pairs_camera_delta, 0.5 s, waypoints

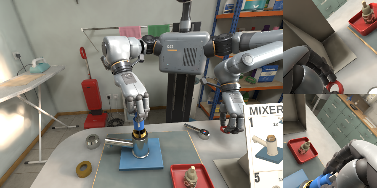R -8 64 425, 6 91 42, 45 35 -82, 15, tips 16 28 123, 25 60 125, 6 60 124, -14 42 56. L 328 126 519, 4 88 47, -4 -47 88, 19, tips 17 -27 123, 25 -61 123, 6 -65 124, -13 -42 57. Base. Camera 453, -4 -89 -46

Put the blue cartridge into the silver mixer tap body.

R: position x=+1 y=+18 z=+7 rotation rx=+0.3 ry=+1.4 rz=+0.2 grip=-15 thumb thumb_x=+2 thumb_y=+20 thumb_z=-6 index index_x=-1 index_y=-11 index_z=-4 middle middle_x=+0 middle_y=-9 middle_z=-4 ring ring_x=+0 ring_y=+0 ring_z=+0 | L: position x=+0 y=+0 z=+0 grip=-14 thumb thumb_x=+2 thumb_y=-12 thumb_z=-4 index index_x=+0 index_y=+5 index_z=-2 middle middle_x=+0 middle_y=+8 middle_z=-3 ring ring_x=+0 ring_y=+0 ring_z=+0 | base forward=+0 left=+0 turn_left=+0.0
